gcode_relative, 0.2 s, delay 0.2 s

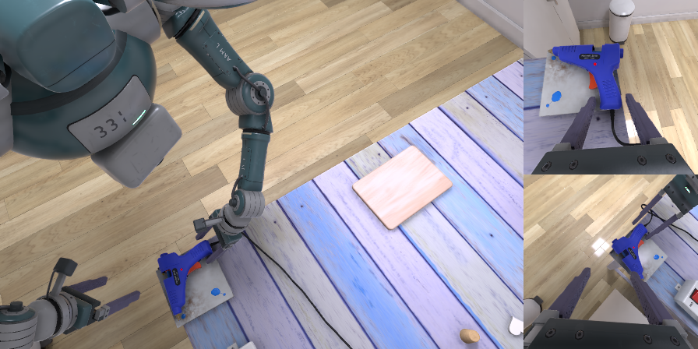R 190 -219 133, -6 44 -90, 94 33 9, 76. L 239 -29 27, -27 -50 -82, -92 38 7, 56. Camera 503 -77 865, -31 32 -90, 76 65 -3

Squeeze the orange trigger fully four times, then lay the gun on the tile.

T2 G91 G1 X2.2 Y4.8 Z27.6 A0.0 B0.0 C0.0 S79.8
